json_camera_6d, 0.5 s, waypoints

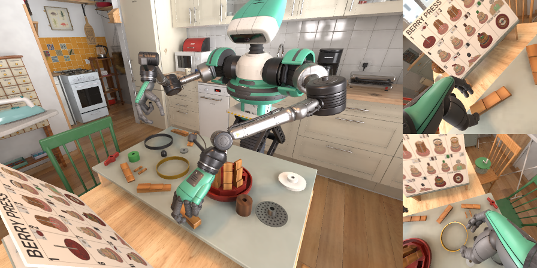R -177 -67 733, 55 82 14, -83 56 2, 40, tips 15 19 124, 24 74 125, 6 74 125, -10 40 66, -21 39 60. L -32 217 534, 3 89 46, 75 -32 58, 44, tips 15 -18 124, 24 -76 125, 6 -76 125, -10 -40 66, -21 -39 60. Base. Camera 595, -3 -89 -45
{"right": {"position": [-0.177, -0.067, 0.733], "rotation": [0.066, 0.127, -0.990, -0.830, 0.557, 0.017], "gripper": 0.040, "thumb": [0.015, 0.019, 0.124], "index": [0.024, 0.074, 0.125], "middle": [0.006, 0.074, 0.125], "ring": [-0.010, 0.040, 0.066], "little": [-0.021, 0.039, 0.060]}, "left": {"position": [-0.032, 0.217, 0.534], "rotation": [-0.656, -0.330, 0.678, 0.754, -0.317, 0.575], "gripper": 0.044, "thumb": [0.015, -0.018, 0.124], "index": [0.024, -0.076, 0.125], "middle": [0.006, -0.076, 0.125], "ring": [-0.010, -0.040, 0.066], "little": [-0.021, -0.039, 0.060]}, "base": [0.000, 0.000, 0.000]}

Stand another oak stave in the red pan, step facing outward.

{"right": {"position": [-0.176, -0.065, 0.733], "rotation": [0.064, 0.128, -0.990, -0.831, 0.556, 0.018], "gripper": 0.040, "thumb": [0.015, 0.019, 0.124], "index": [0.024, 0.074, 0.125], "middle": [0.006, 0.074, 0.125], "ring": [-0.010, 0.040, 0.066], "little": [-0.021, 0.039, 0.060]}, "left": {"position": [-0.029, 0.248, 0.554], "rotation": [-0.657, -0.329, 0.678, 0.754, -0.317, 0.576], "gripper": 0.044, "thumb": [0.015, -0.018, 0.124], "index": [0.024, -0.076, 0.125], "middle": [0.006, -0.077, 0.125], "ring": [-0.010, -0.040, 0.065], "little": [-0.021, -0.039, 0.060]}, "base": [0.000, 0.000, 0.000]}
